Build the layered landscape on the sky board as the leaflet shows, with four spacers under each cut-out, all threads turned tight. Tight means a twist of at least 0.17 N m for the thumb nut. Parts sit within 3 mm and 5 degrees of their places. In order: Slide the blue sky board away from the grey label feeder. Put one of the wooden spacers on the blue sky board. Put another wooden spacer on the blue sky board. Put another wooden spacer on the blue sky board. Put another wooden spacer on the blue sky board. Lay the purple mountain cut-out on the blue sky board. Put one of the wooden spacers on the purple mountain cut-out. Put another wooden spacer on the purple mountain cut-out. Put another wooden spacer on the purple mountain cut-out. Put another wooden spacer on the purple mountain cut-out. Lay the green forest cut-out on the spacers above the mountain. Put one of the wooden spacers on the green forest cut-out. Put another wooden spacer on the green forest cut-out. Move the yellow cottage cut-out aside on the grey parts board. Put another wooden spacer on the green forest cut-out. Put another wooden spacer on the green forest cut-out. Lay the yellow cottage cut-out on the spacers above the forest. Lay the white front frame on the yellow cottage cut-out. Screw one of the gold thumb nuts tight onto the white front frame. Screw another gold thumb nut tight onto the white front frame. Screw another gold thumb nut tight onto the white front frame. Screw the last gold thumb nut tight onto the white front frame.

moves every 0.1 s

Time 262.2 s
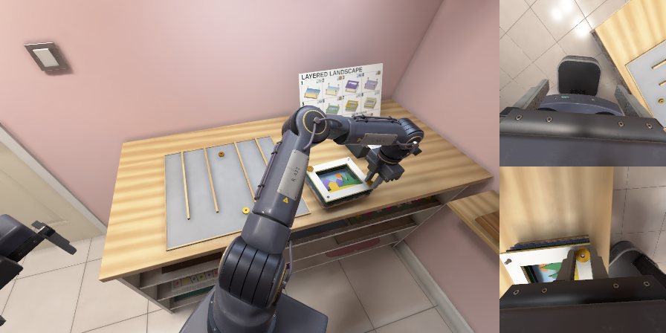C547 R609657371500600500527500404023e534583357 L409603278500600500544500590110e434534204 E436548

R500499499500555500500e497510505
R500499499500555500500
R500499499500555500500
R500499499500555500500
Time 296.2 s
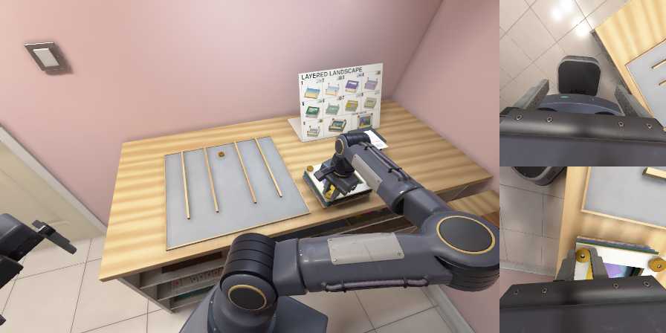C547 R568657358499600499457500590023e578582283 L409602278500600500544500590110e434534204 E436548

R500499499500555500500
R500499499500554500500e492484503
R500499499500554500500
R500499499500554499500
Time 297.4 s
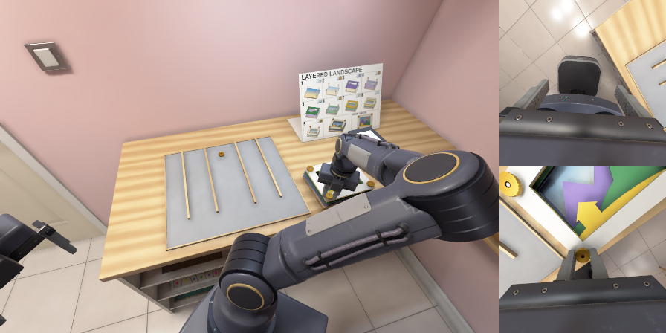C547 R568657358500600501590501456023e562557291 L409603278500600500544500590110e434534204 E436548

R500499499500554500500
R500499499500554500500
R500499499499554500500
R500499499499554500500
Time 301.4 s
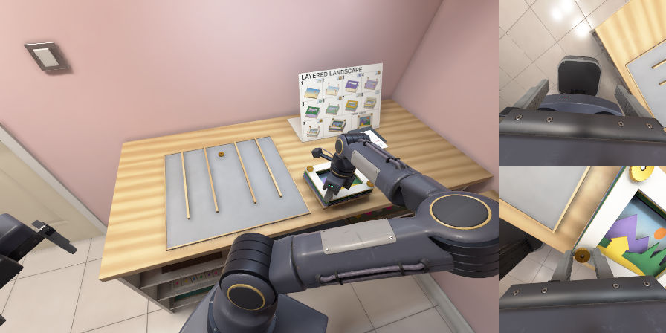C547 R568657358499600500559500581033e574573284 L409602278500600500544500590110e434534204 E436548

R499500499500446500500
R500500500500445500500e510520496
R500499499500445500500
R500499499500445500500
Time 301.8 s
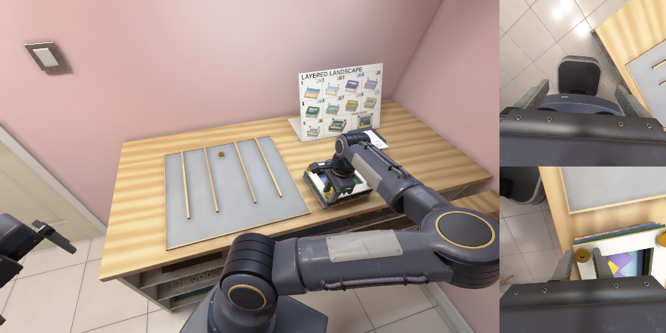C547 R568657358499600499472500596033e578581283 L409602278500600500544500590110e434534204 E436548

R500499499500449500500
R499499499500469500500e505511498
R499499499501489500500
hold
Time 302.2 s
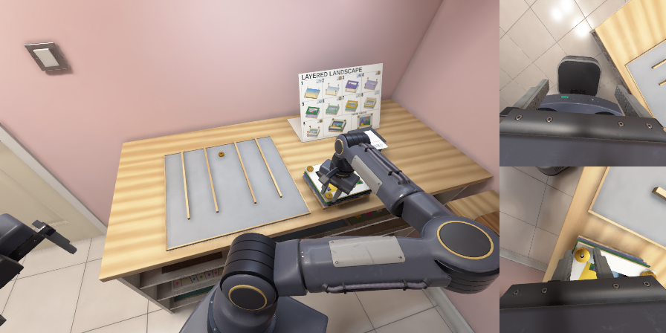C547 R568657358500600499430500571033e580585282 L409602278500600500544500590110e434534204 E436548

R500500499500501500467
hold
R500499499500500500500
hold
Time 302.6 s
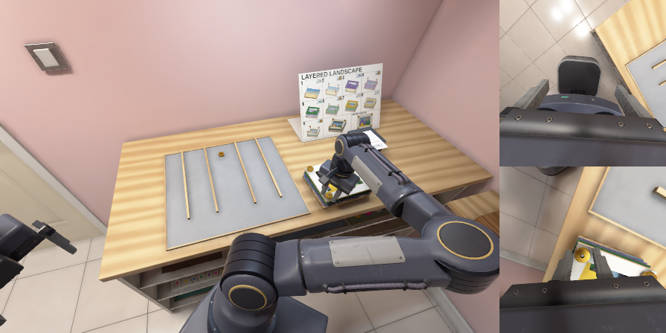C547 R568657358499600499430500571033e580585282 L409603278500600500544500590110e434534204 E436548

hold
R499499499
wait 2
R499499499500523500500
R499499499500546500500
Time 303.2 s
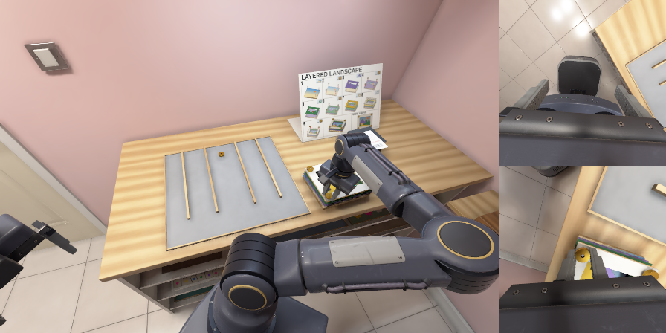C547 R568657358500600499439500580023e579584282 L409602278500600500544500590110e434534204 E436548

R499499499500555500500e493484502
R499499499500555500500
R499499499500555500500
R499499500500555500500e491482504
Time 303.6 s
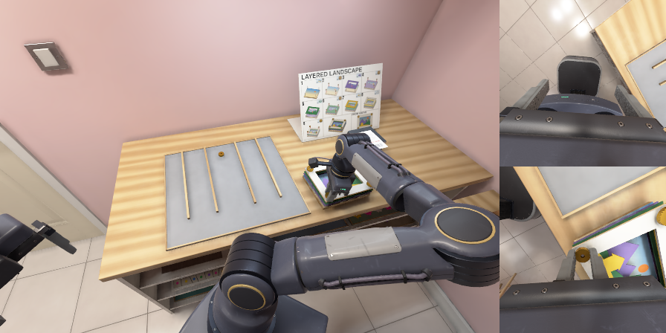C547 R568657358499600500518500598023e576576283 L409602278500600500544500590110e434534204 E436548

R499499500500553500500
R499499500500554500500
R499499500500555500500
R499499500500554500500e488482507
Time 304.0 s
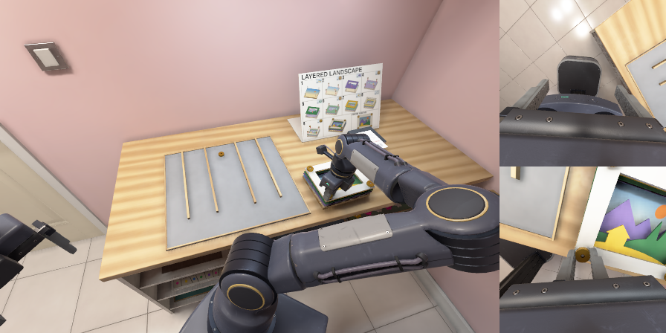C547 R568657358499600501584500554023e571568286 L409602278500600500544500590110e434534205 E436548

R500499500500553500500
R500499500500554500500
R500499500500556500500
R500499500500555500500
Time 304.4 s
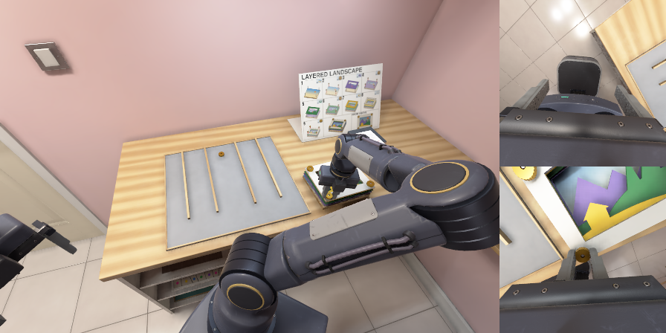C547 R568657358500600501597500476023e564559290 L409602278500600500544500590110e434534205 E436548

R500499499500555500500e482483513
R500499499500553500500
R500499499500553500500
R500499499500554500500
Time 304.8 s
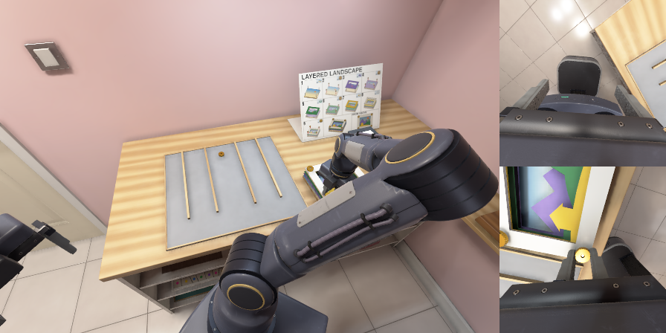C547 R568657358500600501548501412023e556552296 L409602278500600500544500590110e434534204 E436548

R501499499500555500500
R501499499500555500500
R501499499499553500500
R500499499499554500500
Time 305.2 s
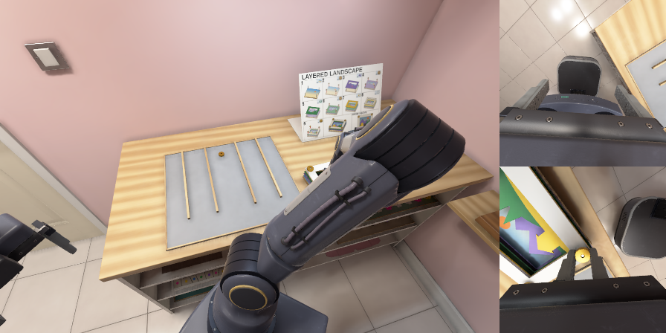C547 R568657358500600500468500405023e547546303 L409602278500600500544500590110e434534204 E436548

R500499499499554500500
R500499499500555500500
R500499499500554500500
R500499499500554500500
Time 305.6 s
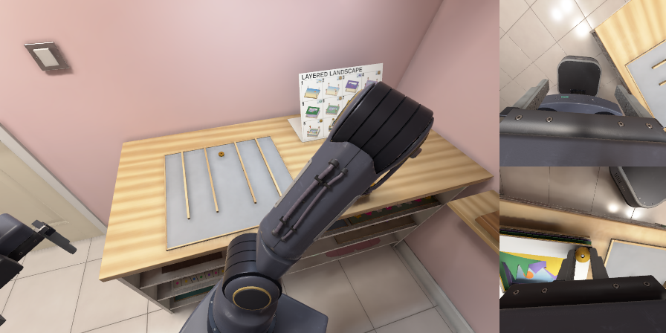C547 R568657358500600500409500459023e541544309 L409602278500600500544500590110e434534204 E436548

R500499499499554500500
R500499499499550500510
R500499499500531500500
R500499499500510500500
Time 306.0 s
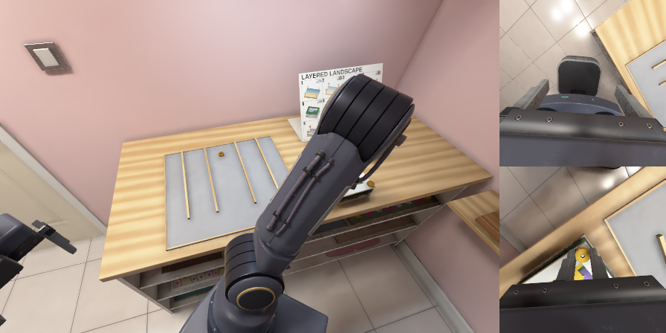C547 R568657358500600499403500525023e538543312 L409602278500600500544500590110e434534204 E436548

hold
R500499499500496500500
R500499499500477500500
R500499499500457500500
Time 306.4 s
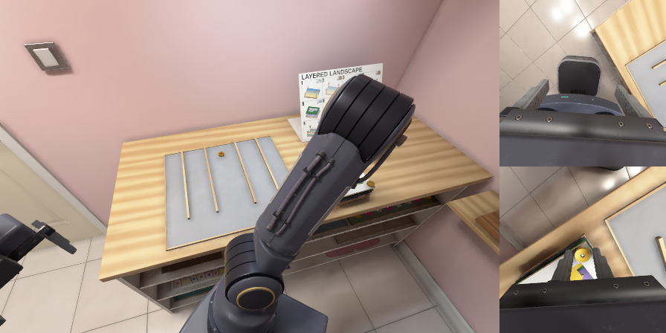C547 R568657358500600499401500512033e538543311 L409602278500600500544500590110e434534204 E436548

R500500498500448500500
R500500498500445500500
R500499499501445500500
R500499499500447500500
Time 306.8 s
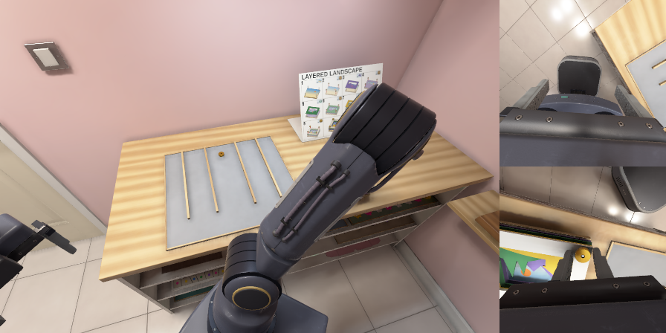C547 R568657358501600499416500445033e543545307 L409602278500600500544500590110e434534204 E436548

R500500499500445500500
R500500500500446501500
R500499499500447500500
R500499499500446500500
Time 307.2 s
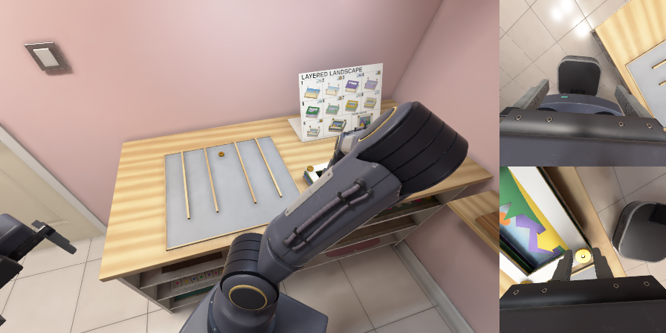C547 R568657358501600500493500400033e550548301 L409602278500600500544500590110e434534204 E436548

R499500499500445500500
R499500499500446500500
R500499499500445500500
R500499499500447500500e522518485
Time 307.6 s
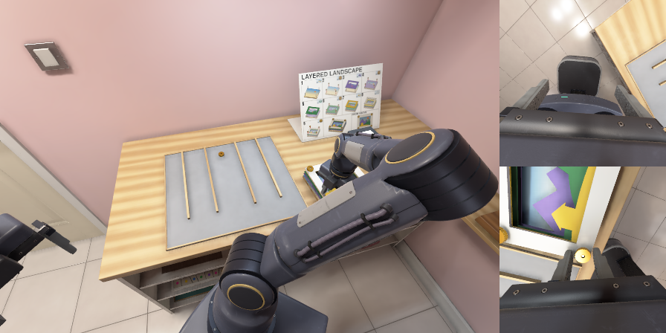C547 R568657358500600501568500427033e558553294 L409602278500600500544500590110e434534204 E436548

R500499499500445500500
R499500499500445500500
R499500499500446500500
R499499499500447500500
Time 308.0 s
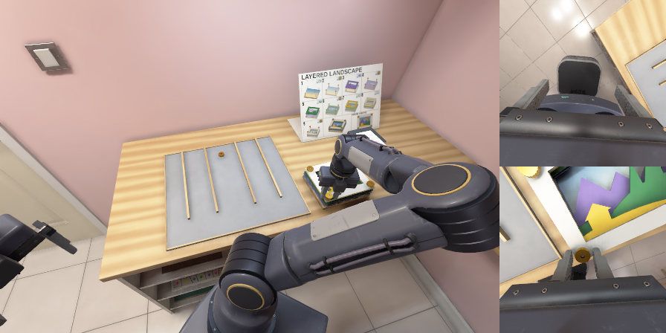C547 R568657358500600501600500501033e567562288 L409603278500600500544500590110e434534204 E436548

R500499499500446500500e516522491
R500499500500446500500
R500499500500447500500
R499499499500446500500
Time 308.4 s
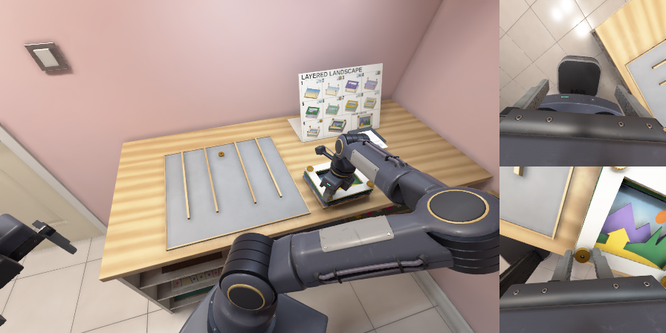C547 R568657358499600500568501573033e573571285 L409603278500600500544500590110e434534204 E436548

R499500499500445500500e512521493
R500500499501446500500
R500499499501446500500
R500499499500446499500
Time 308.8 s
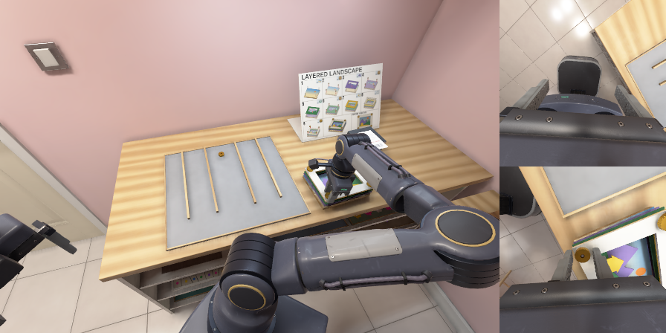C547 R568657358499600500492500600033e577579283 L409602278500600500544500590110e434534204 E436548

R499499499500446499500e507517499
R499499499500449500500
R500499499500468500500
R500499499500488500500
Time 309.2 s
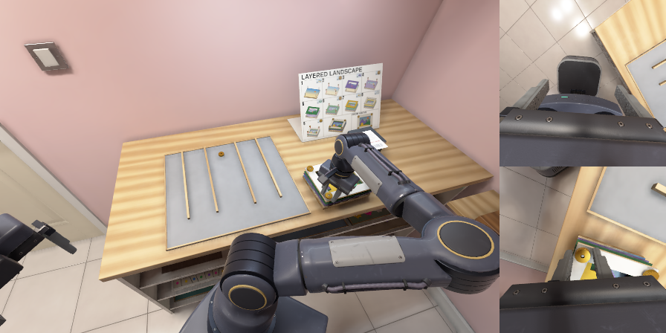C547 R568657358500600499431500572033e580585282 L409602278500600500544500590110e434534204 E436548

hold
R500500499500500500467
hold
hold
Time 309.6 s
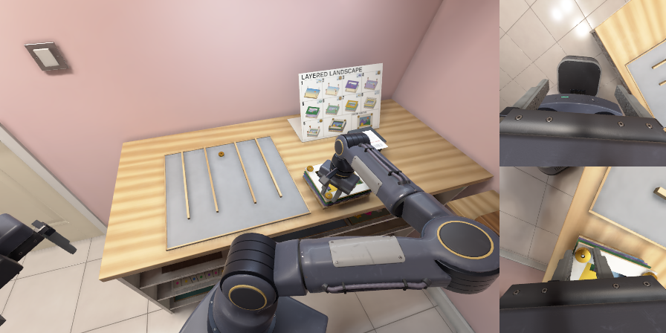C547 R568657358500600499430500571033e580585282 L409602278500600500544500590110e434534204 E436548

hold
hold
hold
hold
hold
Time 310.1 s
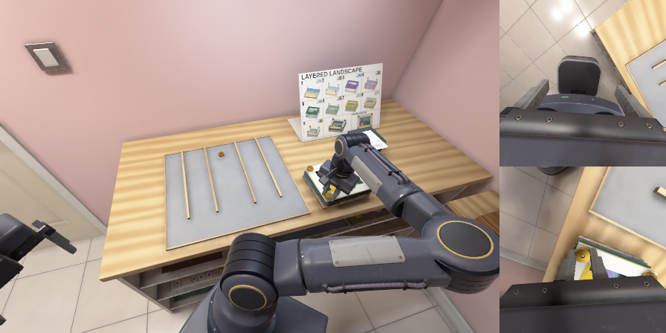C547 R568657358500600499430500571023e580585282 L409602278500600500544500590110e434534204 E436548

R499499499500521500500
R499499499500543500500e496489501
R499499499500551500500
R499499499500550500500
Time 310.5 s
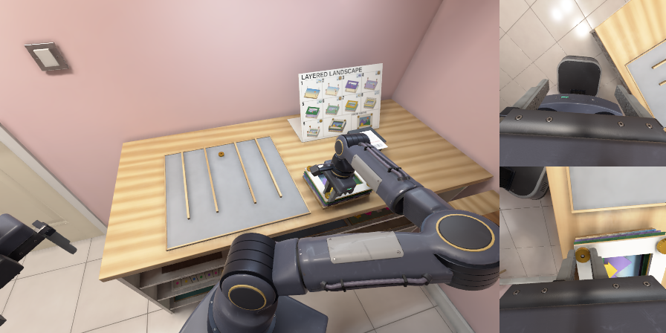C547 R568657358499600500483500598023e578581283 L409602278500600500544500590110e434534204 E436548

R499499499500550500500
R499499499500550500500e493486503
R499499499500550500500
R499499499500550500500
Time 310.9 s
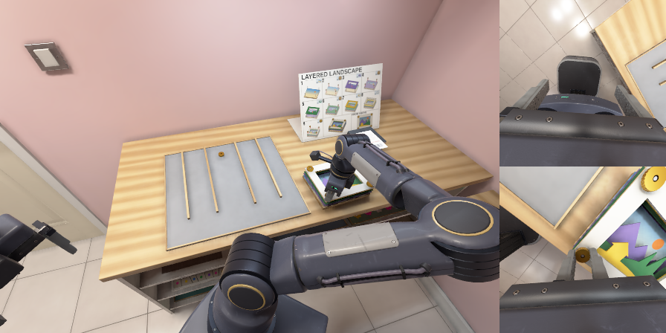C547 R568657358499600500555500584023e575574284 L409603278500600500544500590110e434534204 E436548

R499499500500550500500
R499499500500550500500
R500499500500551500500e488483507
R500499500500550500500
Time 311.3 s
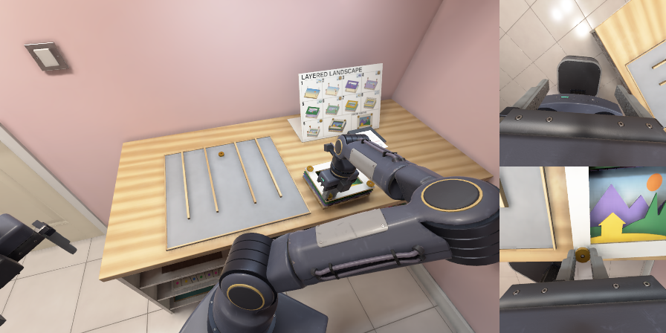C547 R568657358499600501597500523023e570566287 L409602278500600500544500590110e434534205 E436548

R500499500500551500500
R500499500500551500500
R500499500500551500500e485483510
R500499500500551500500
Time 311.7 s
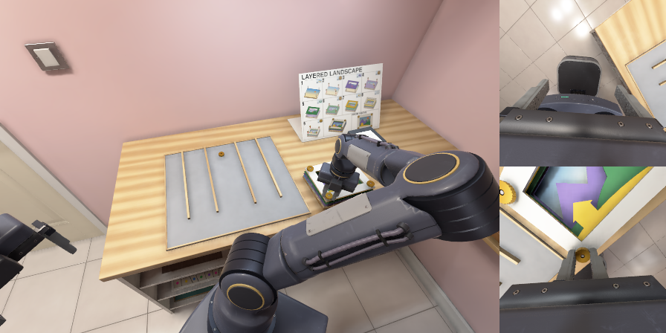C547 R568657358500600501586501448023e563558291 L409602278500600500544500590110e434534204 E436548

R500499500500550500500
R500499500500550500500
R500499499500551499500
R500499499500549499500
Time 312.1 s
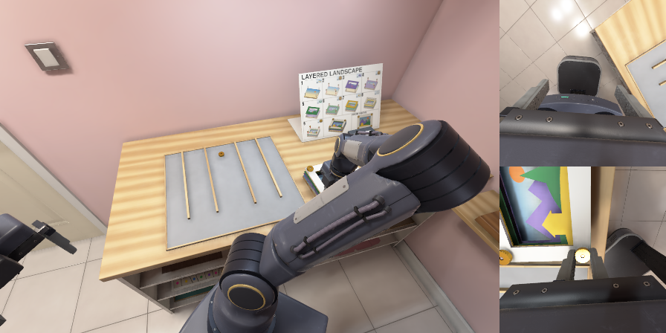C547 R568657358500600501527500404023e555551297 L409602278500600500544500590110e434534204 E436548

R500499499500549500500
R500499499500551500500
R500499499500551500500
R500499499500547500500
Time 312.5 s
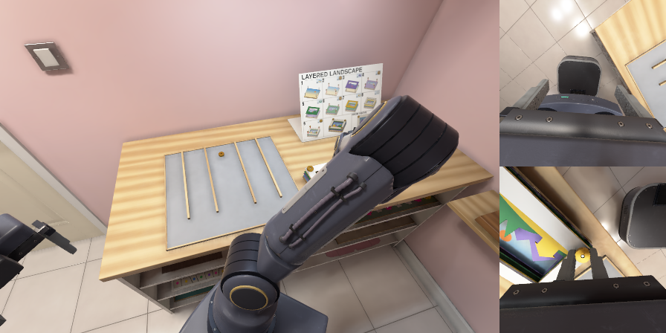C547 R568657358501600500454501411023e547546303 L409602278500600500544500590110e434534204 E436548

R500499499500530500500
R500498499500511500500
hold
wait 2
R501499498499501500510
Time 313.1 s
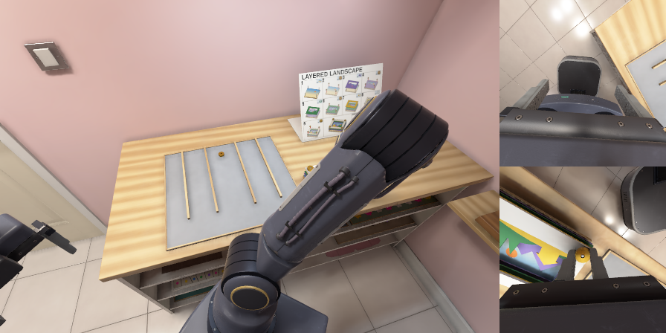C547 R568657358500600500440500420023e545545305 L409602278500600500544500590110e434534204 E436548

hold
R500499499500501500500
hold
R500499499
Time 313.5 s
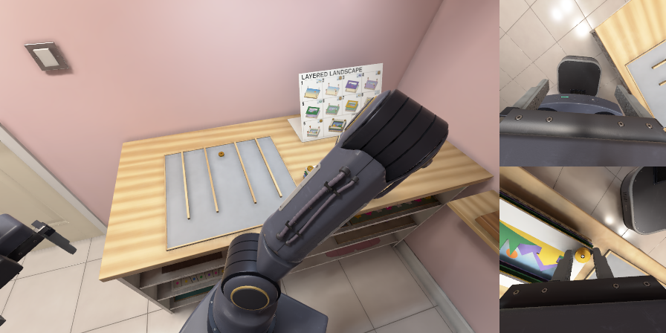C547 R568657358501600500439500421033e545545305 L409602278500600500544500590110e434534204 E436548

R500499499
hold
hold
R500493499
R499486500
